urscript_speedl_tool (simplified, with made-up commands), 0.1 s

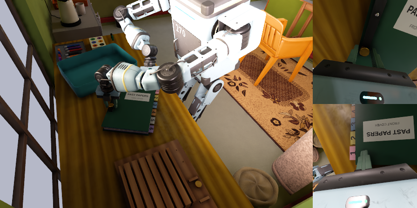R -16 757 850, 4 82 -58, -100 1 -5, 0. L -222 752 691, -1 100 1, 100 1 -5, 37. Base. Camera 813, 2 73 68, 100 -2 0

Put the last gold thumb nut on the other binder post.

right: speedl(in_tool([0.000, 0.000, 0.000, 0.00, 0.00, 0.00]), a=5)
right: rq_move(255)
left: speedl(in_tool([0.005, -0.004, -0.040, 0.00, 0.00, 0.00]), a=5)
left: rq_move(170)
set_base([0.000, 0.000, 0.00])
